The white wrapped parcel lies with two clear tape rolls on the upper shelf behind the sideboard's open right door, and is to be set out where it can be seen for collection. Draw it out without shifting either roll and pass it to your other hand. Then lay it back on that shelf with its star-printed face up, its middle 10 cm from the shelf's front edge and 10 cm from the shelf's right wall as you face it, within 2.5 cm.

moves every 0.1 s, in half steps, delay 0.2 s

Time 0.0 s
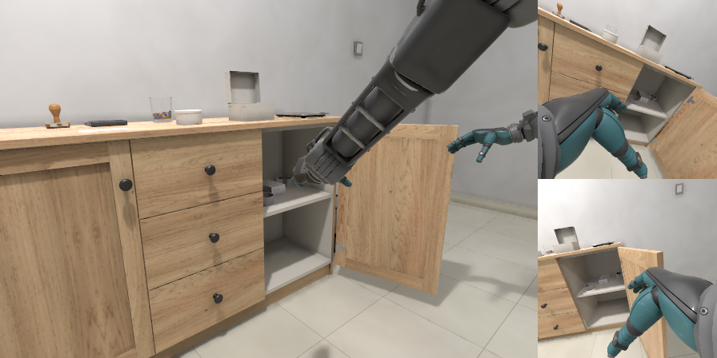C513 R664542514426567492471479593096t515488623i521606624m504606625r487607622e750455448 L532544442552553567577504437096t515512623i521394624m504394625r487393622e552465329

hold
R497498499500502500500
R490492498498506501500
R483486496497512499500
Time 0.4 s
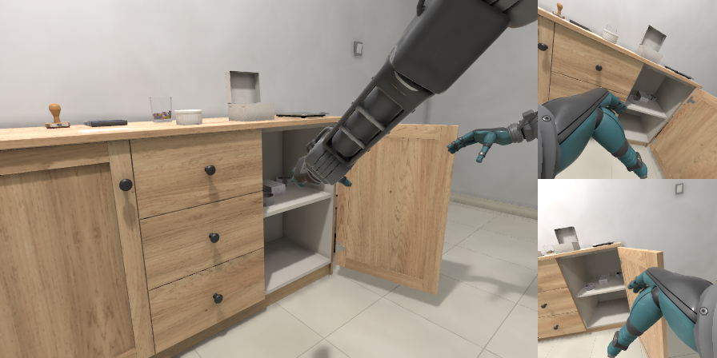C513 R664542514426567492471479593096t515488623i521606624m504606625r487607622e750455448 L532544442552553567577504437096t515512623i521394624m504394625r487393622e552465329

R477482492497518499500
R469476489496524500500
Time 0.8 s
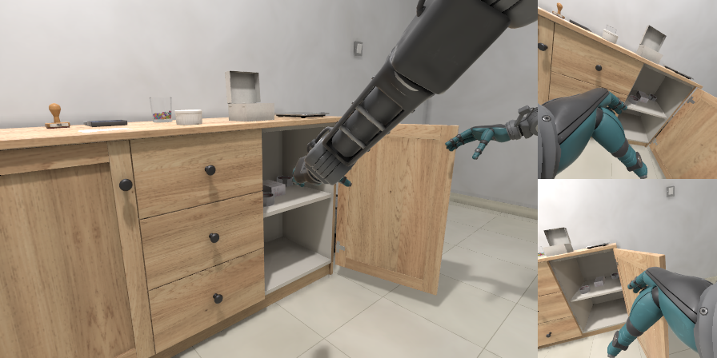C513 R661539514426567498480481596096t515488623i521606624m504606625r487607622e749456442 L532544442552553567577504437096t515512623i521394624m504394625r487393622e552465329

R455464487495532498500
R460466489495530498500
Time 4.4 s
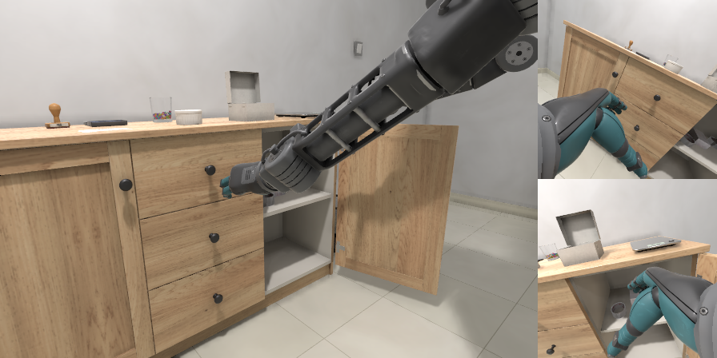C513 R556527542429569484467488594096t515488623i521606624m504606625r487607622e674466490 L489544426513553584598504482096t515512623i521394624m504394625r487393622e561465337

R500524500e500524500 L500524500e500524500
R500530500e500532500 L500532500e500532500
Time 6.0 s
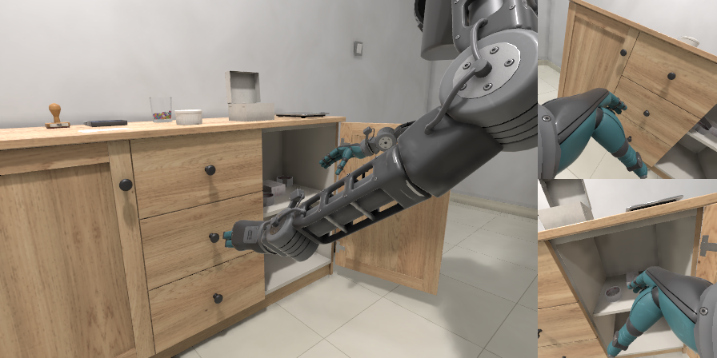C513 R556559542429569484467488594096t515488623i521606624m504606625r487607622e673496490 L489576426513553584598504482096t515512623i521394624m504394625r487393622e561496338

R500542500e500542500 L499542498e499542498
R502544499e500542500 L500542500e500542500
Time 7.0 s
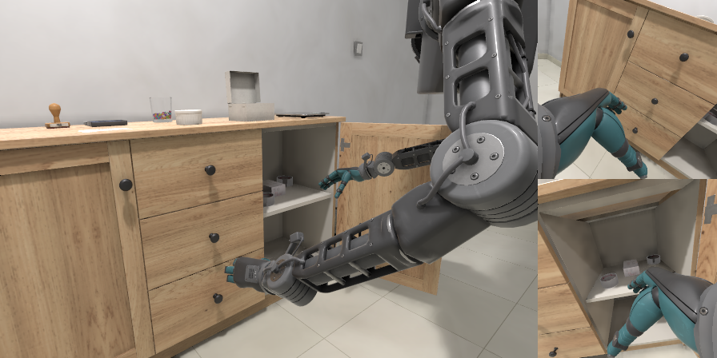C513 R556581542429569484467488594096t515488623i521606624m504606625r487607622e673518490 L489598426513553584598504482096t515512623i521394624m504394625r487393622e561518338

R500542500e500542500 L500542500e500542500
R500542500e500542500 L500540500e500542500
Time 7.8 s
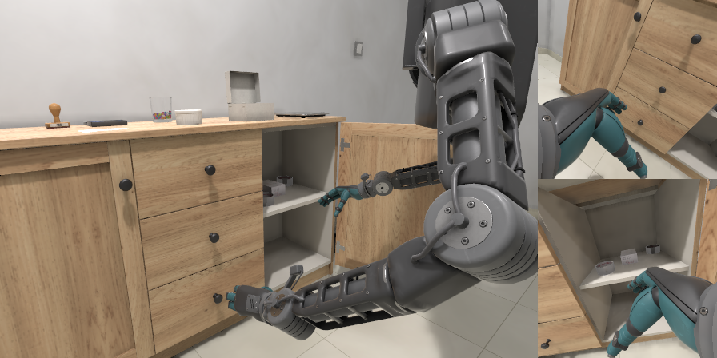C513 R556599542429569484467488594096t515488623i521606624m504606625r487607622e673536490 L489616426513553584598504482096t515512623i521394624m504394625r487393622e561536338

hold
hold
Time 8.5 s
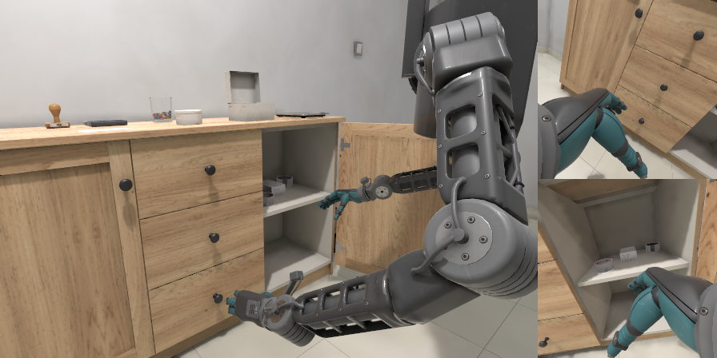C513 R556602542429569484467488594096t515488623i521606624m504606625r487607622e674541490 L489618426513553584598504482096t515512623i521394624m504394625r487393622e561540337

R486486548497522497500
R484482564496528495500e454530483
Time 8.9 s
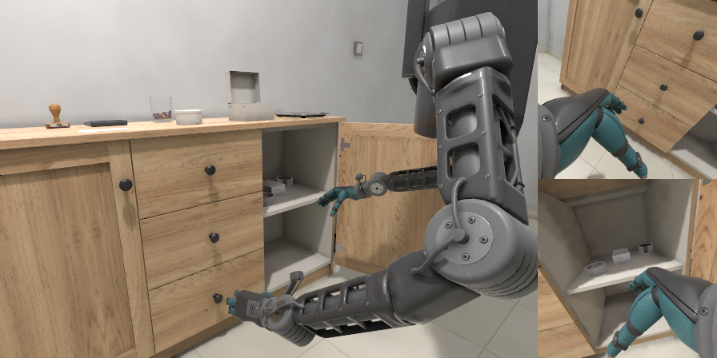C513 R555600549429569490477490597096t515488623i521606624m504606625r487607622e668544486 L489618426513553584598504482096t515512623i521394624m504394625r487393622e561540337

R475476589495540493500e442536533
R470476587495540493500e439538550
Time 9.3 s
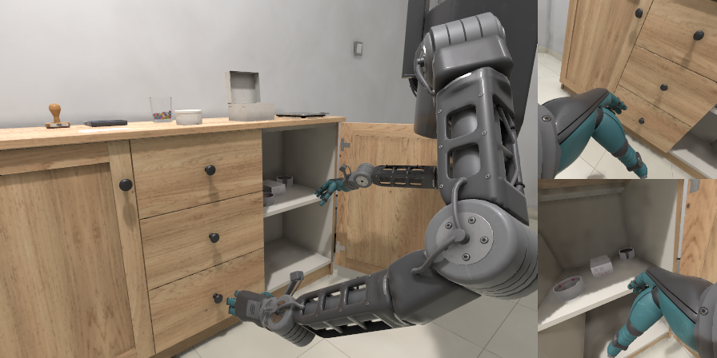C513 R550596567431572505502495600096t515488623i521606624m504606625r487607622e658551490 L489618426513553584598504482096t515512623i521394624m504394625r487393622e561540337

R446476571495540493500e420526587
R436478564495540493500e409518593
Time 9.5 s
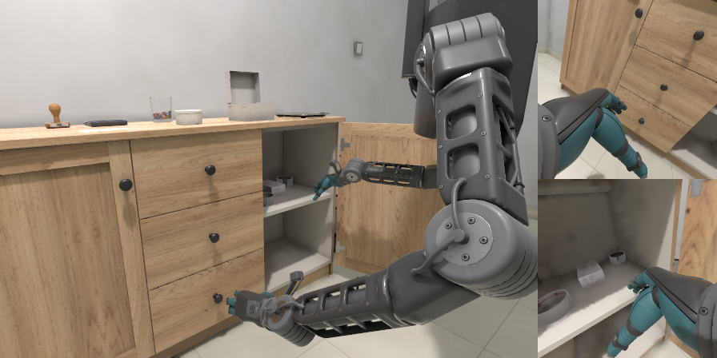C513 R547594576434574514516497599096t515488623i521606624m504606625r487607622e651555497 L489618426513553584598504482096t515512623i521394624m504394625r487393622e561540337

R429478559495540493500e398508596
R426478556495540493500e387498592
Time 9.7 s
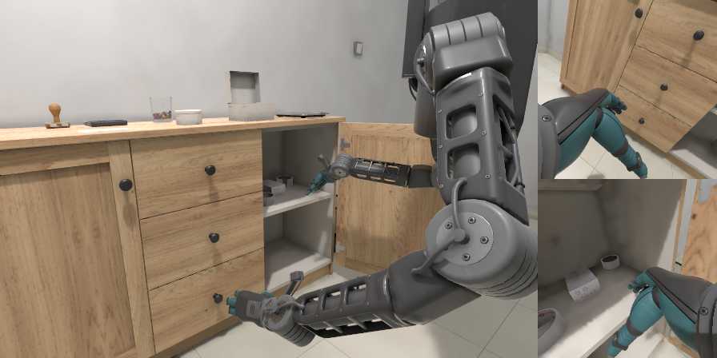C513 R541591583438575521530498595096t515488623i521606624m504606625r487607622e643558506 L489618426513553584598504482096t515512623i521394624m504394625r487393622e561540337

R423480553495540493500e373490570
R423480548493538494500e368478559
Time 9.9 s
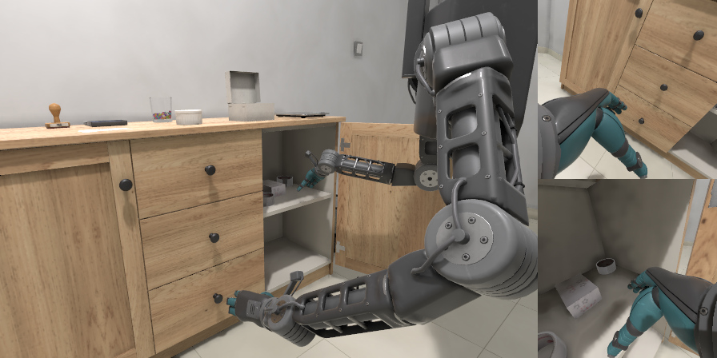C513 R534589590443577528544499590096t515488623i521606624m504606625r487607622e633559515 L489618426513553584598504482096t515512623i521394624m504394625r487393622e561540337

R426482545493536494500e373468548
R439484539496532495500e389464535
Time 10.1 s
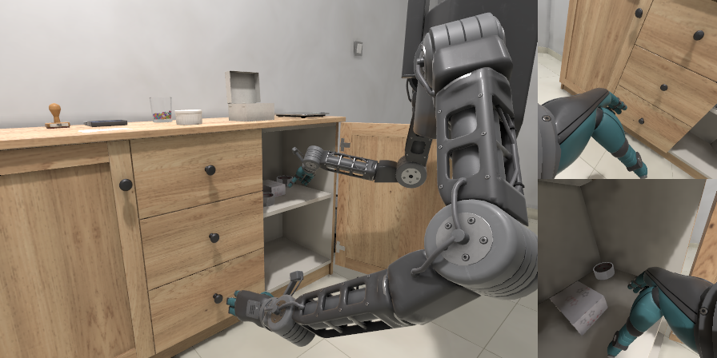C513 R526587596450579535557499582096t515488623i521606624m504606625r487607622e620558523 L489618426513553584598504482096t515512623i521394624m504394625r487393622e561540337

R451486532497526497500e410462528
R464490522497518497500e435466526
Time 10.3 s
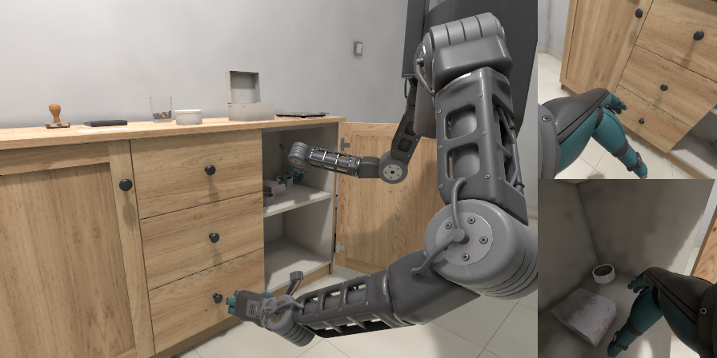C513 R519585601456581539567500574096t515488623i521606624m504606625r487607622e606555529 L489618426513553584598504482096t515512623i521394624m504394625r487393622e561540337

R477494517497512497500e457472523
R488498507
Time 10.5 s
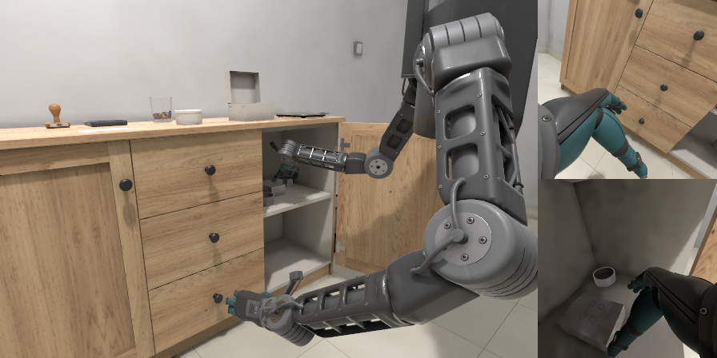C513 R513584605461582543574500567096t515488623i521606624m504606625r487607622e596551532 L489618426513553584598504482096t515512623i521394624m504394625r487393622e561540337

R497498503500502500500
hold
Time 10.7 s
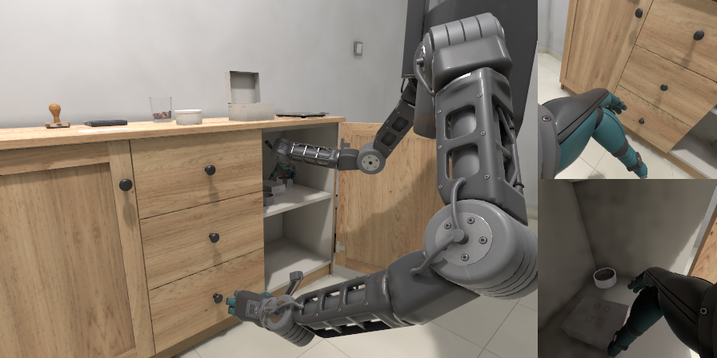C513 R510583607464583544577500563096t515488623i521606624m504606625r487607622e591548534 L489618426513553584598504482096t515512623i521394624m504394625r487393622e561540337

hold
hold
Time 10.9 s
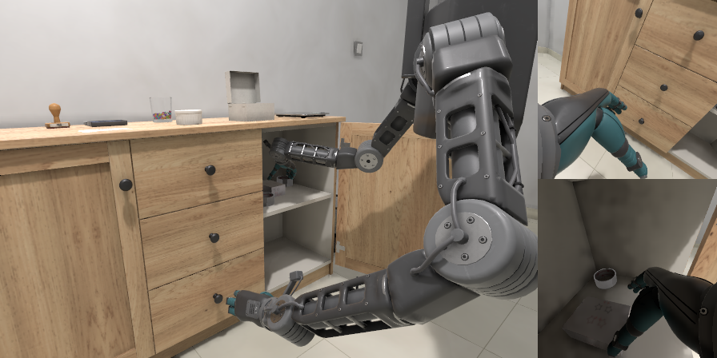C513 R510583607465583544578500563096t515488623i521606624m504606625r487607622e590547535 L489618426513553584598504482096t515512623i521394624m504394625r487393622e561540337

hold
R494512502
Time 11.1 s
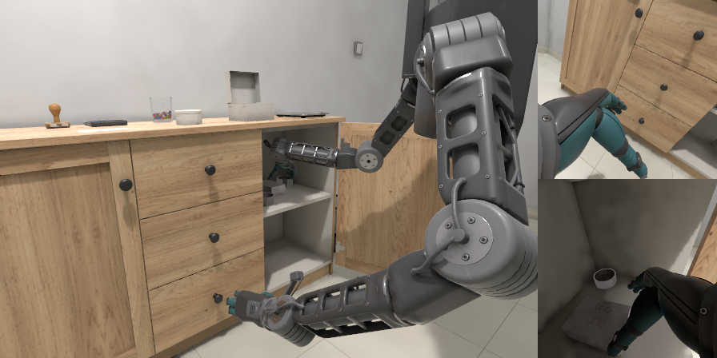C513 R510583607465583544578500563096t515488623i521606624m504606625r487607622e590547535 L489618426513553584598504482096t515512623i521394624m504394625r487393622e561540337

R490524507
R483536512500498500500
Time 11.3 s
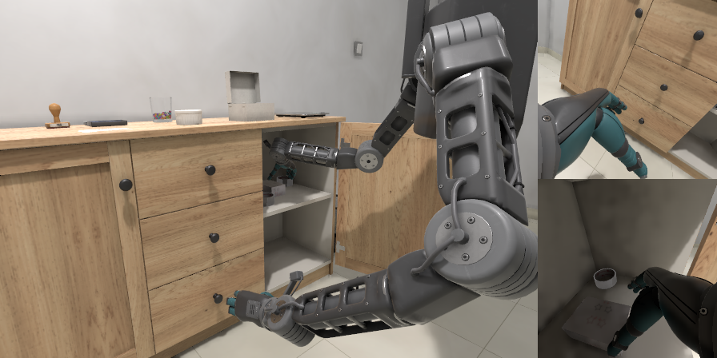C513 R510583607465583544578500563096t515488623i521606624m504606625r487607622e590547535 L489618426513553584598504482096t515512623i521394624m504394625r487393622e561540337

R479544518
R479548522
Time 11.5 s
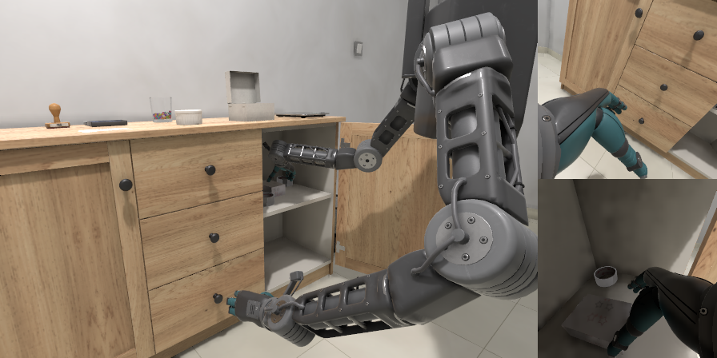C513 R509586608465583544578500563096t515488623i521606624m504606625r487607622e589546535 L489618426513553584598504482096t515512623i521394624m504394625r487393622e561540337

R479544522
R484534518
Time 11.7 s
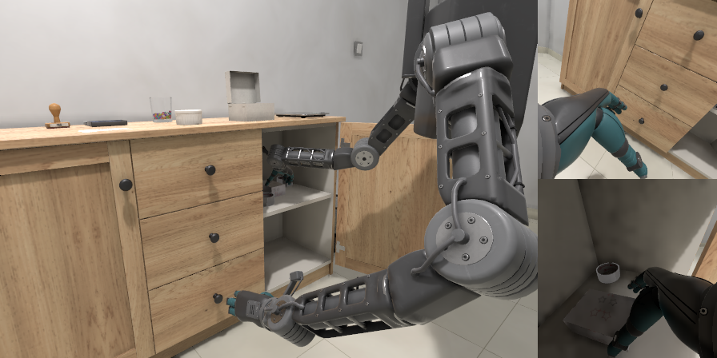C513 R506592610464583544577500563096t515488623i521606624m504606625r487607622e586545535 L489618426513553584598504482096t515512623i521394624m504394625r487393622e561540337

R489522511t500505501i500495501m500495500r500495500
R496512506
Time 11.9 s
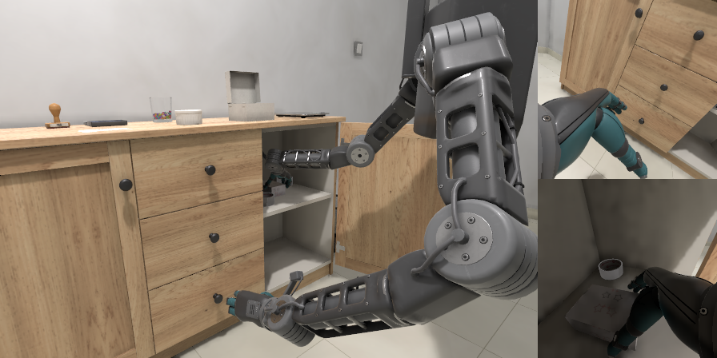C513 R504596612464583544577500563096t515488623i521606624m504606625r487607622e583542536 L489618426513553584598504482096t515512623i521394624m504394625r487393622e561540337

R499506503t500505501i500493501m500495500r500495500
Rt500506500i500494500m500495500r500495500
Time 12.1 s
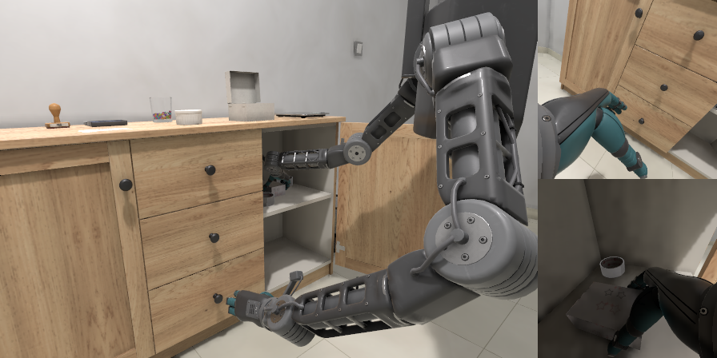C513 R503598613464583544577500563096t515491624i521602625m504604625r488604622e580540537 L489618426513553584598504482096t515512623i521394624m504394625r487393622e561540337

Rt500506500i500495500m500495500r500495500
Rt500505500i500501500m500495500r500495500
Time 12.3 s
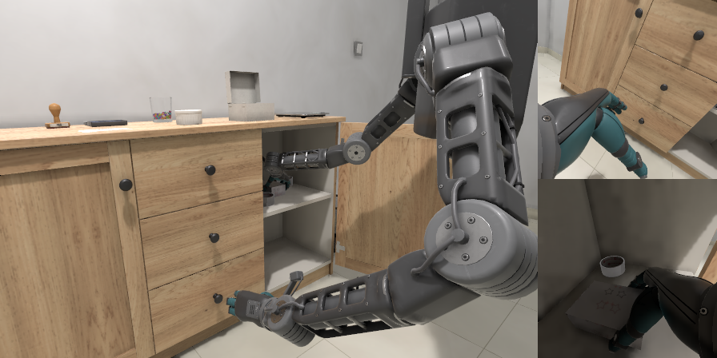C513 R503598613464583544577500563091t515493624i521599626m504601625r488601622e580540537 L489618426513553584598504482096t515512623i521394624m504394625r487393622e561540337

Rt500498500m500495500r500495500
Rm500495500r500495500
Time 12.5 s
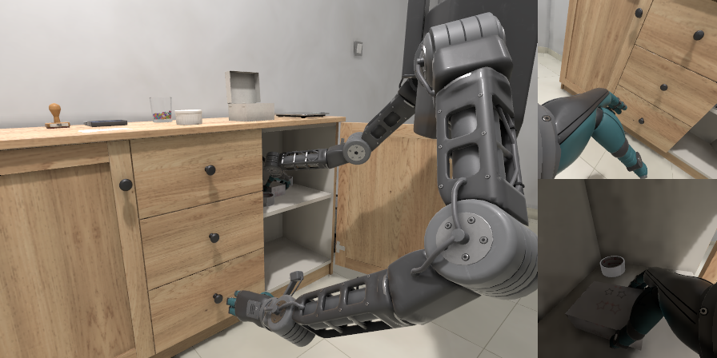C513 R503598613464583544577500563084t515497624i521596625m504597625r488597622e580540537 L489618426513553584598504482096t515512623i521394624m504394625r487393622e561540337

Rt500508501i500496500m500499500
Rt500519501i500492501r500499500
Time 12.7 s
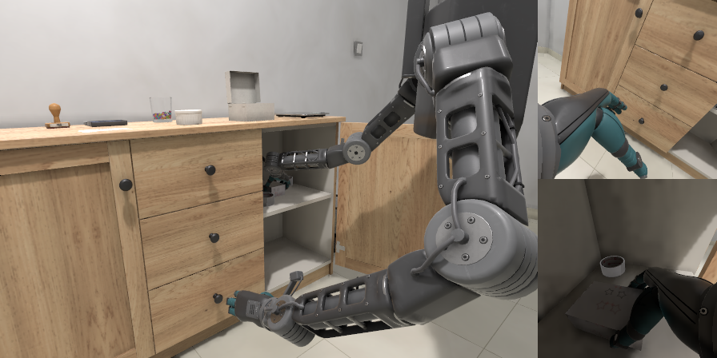C513 R503598613464583544577500563086t515496624i521599625m504595625r488595622e580540537 L489618426513553584598504482096t515512623i521394624m504394625r487393622e561540337

Rt500527500i500488501m500498500r500499500
R500498500t500523500i500489501m500494500r500497500
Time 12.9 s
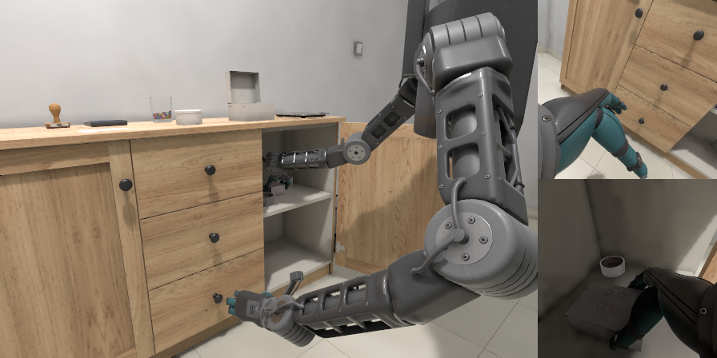C513 R503598613464583544577500563083t515497624i521596626m504595625r487594621e580540537 L489618426513553584598504482096t515512623i521394624m504394625r487393622e561540337

R502490499i500488501m500492500 L503498503
R505480496r500495501 L508494508
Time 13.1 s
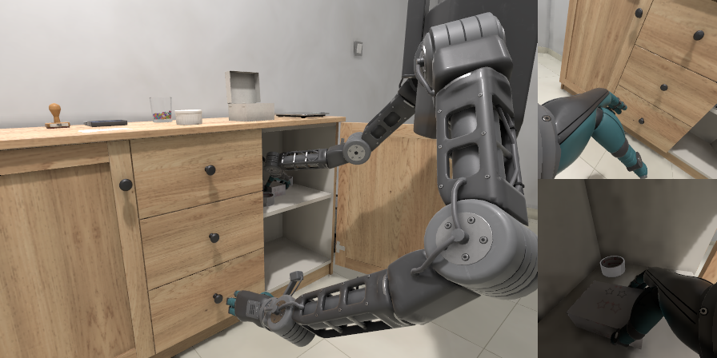C513 R503598613464583544577500563079t515502625i521596626m504596625r487596621e580540537 L489618426513553584598504482096t515512623i521394624m504394625r487393622e561540337

R511472489 L512490512
R518464481500498500500 L513488514498502501500
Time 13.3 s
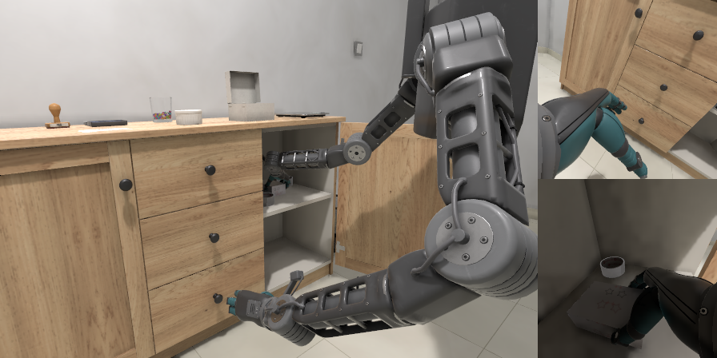C513 R503597613464583544577500563078t515501625i521595626m504595625r487595621e580540537 L489618427513553584598504482096t515512623i521394624m504394625r487393622e561540337

R529458472500496500500 L515486515
R543458462500492500500 L519482518498502501500
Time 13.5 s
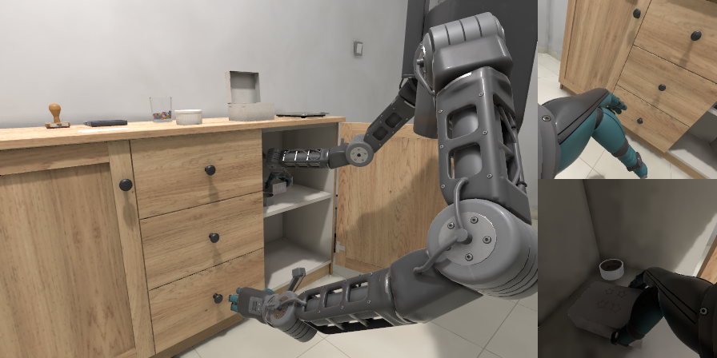C513 R505594612464583543577500564078t515501625i521595626m504595625r487595622e582542536 L491617428513553584598504482096t515512623i521394624m504394625r487393622e562540336

R555462450500490500500e581542487 L523480523498502501500
R567466443500488500500e591540485 L527478528498502501500
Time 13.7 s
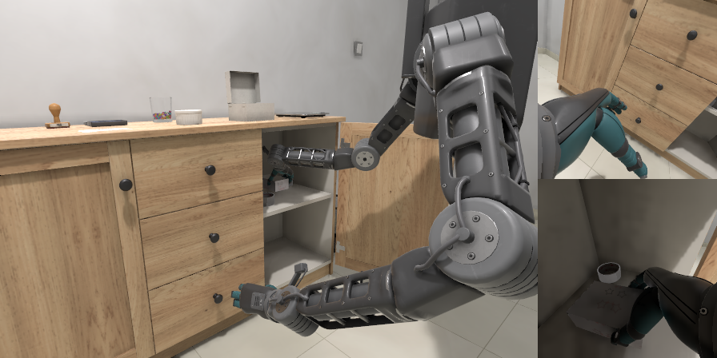C513 R508589608463583543576500565078t515501625i521595626m504595625r487595622e587545535 L492615430514554583598504481096t515512623i521394624m504394625r487393622e562539335

R575474435500486500500e602536478 L529474531498502501500
R580482429500486500500e606532474 L531470532496504502500
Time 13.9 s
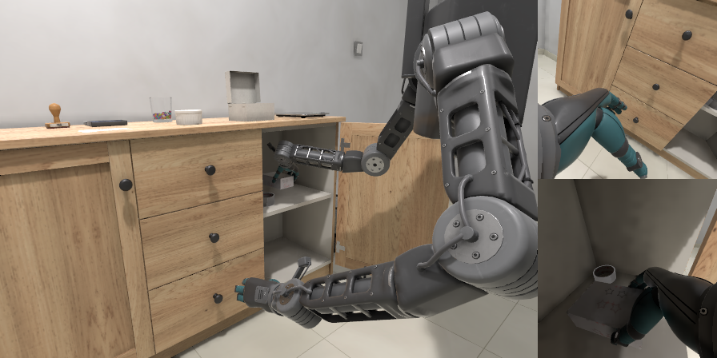C513 R514585603462583541573500568078t515501625i521595626m504595625r487595622e596550533 L495613432514555582598504480096t515512623i521394624m504394625r487393622e563538334

R574488423500482500500e606522472 L535468535
R561494419500478500500e597514473 L536466539496504500500
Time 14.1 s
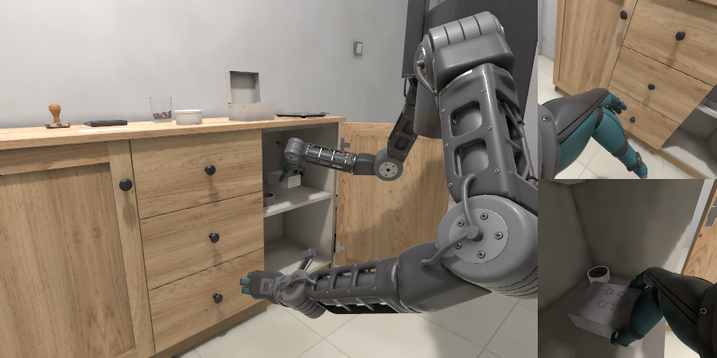C513 R522582596459583539570500572078t515501625i521595626m504595625r487595622e606554531 L498610436515556582598505479096t515512623i521394624m504394625r487393622e563538334

R545498418502474499500e587506476 L538462543
R529504416500472500500e576502478 L536462543496504502500
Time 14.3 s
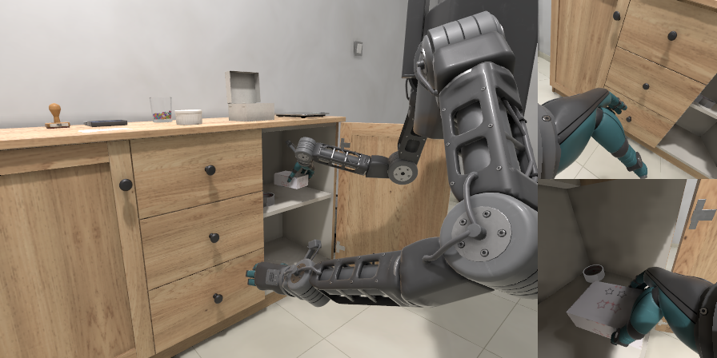C513 R530581588457583536565501576078t515501625i521595626m504595625r487595622e618556528 L502607439516557581597505478096t515512623i521394624m504394625r487393622e564537332

R510508413500468500500e563498484 L539462544496504502500
R497514408499466498500i499488501r501497500e551496487 L538462543496504502500
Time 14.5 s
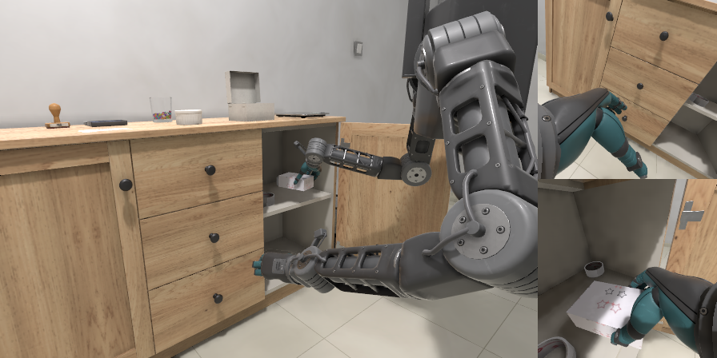C513 R534581579454582532557500582078t515501625i521595626m504595625r487595622e627557526 L506603444517558580597504477096t515512623i521394624m504394625r487393622e563536331

R486518406500462500500e540494492 L538462543496504502500
R479520405500460500500e534494494 L537464541496504502500
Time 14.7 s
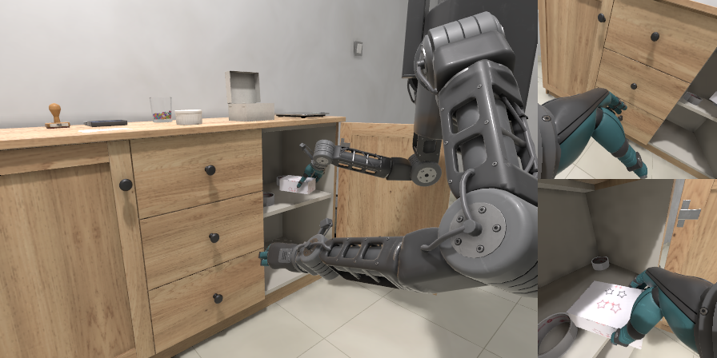C513 R535582569450583526547500588078t515501625i521595626m504595625r487595622e634557524 L510599448517559579597504475096t515512623i521394624m504394625r487393622e562535331

R479522405500460500500e527494497 L532466539496504502500
R479520405500460500500e522494501 L528468534494506502500
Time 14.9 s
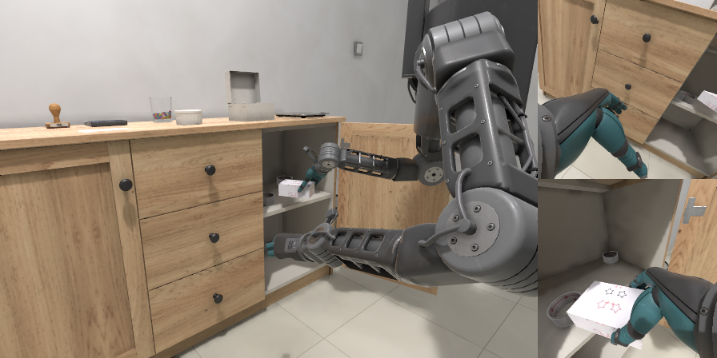C513 R533584559447583519534500594078t515501625i521595626m504595625r488595622e639556523 L514595453518561577596505474096t515512623i521394624m504394625r487393622e561535331

R479520405500460500500e517494504 L520472531493508503500
R476520404498460501500e511496504 L514474527492508501500
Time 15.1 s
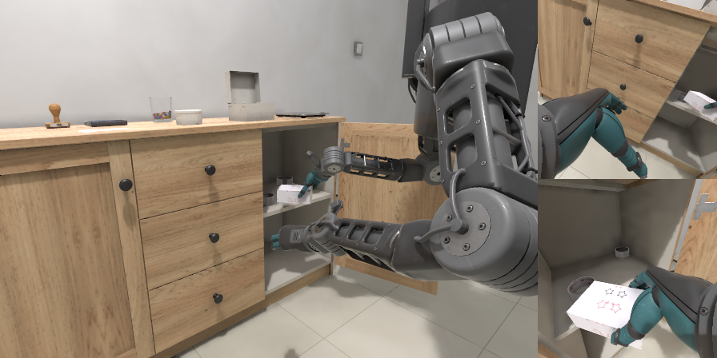C513 R531586548445583512520500598078t515501625i521595626m504595625r488595622e642556522 L517592456519562576596505473096t515512623i521394624m504394625r487393622e560535332

R476520404498460501500e506498504 L508478523490508502500
R477520405500460500500e500498504 L504480520491510504500
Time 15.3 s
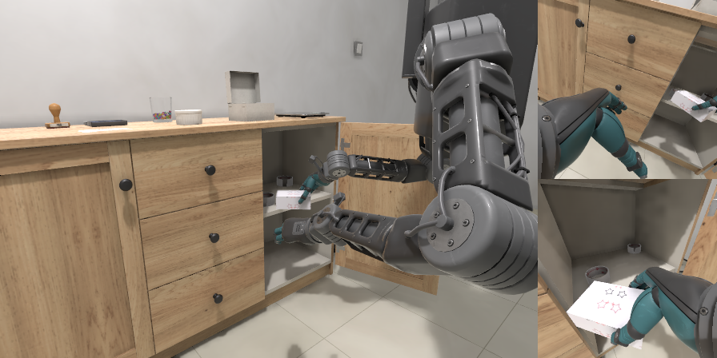C513 R528588538444583504506499600078t515501625i521595626m504595625r488595622e643555522 L519589459520564574595505470096t515512623i521394624m504394625r487393622e557534332

R477518405500460500500e495500504 L499484518489512505500
R477520405500460500500e489500505 L495486513488512503500
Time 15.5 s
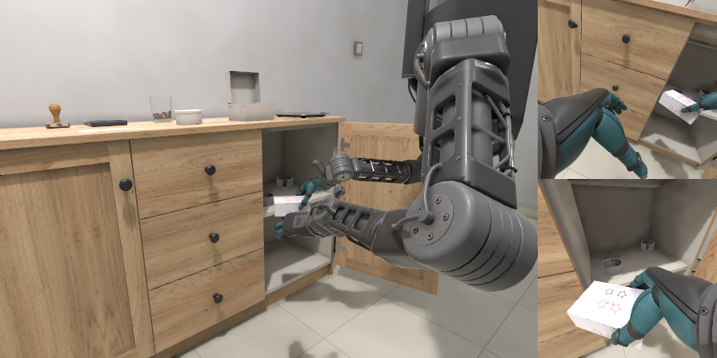C513 R526590527444583495492500600078t515501625i521595626m504595625r488595622e644555523 L520587462522567571594505467096t515512623i521394624m504394625r487393622e552534333

R476520404498460501500e486502504 L488488507486512504500
R476518404498460501500e480504504 L485492504486512504500
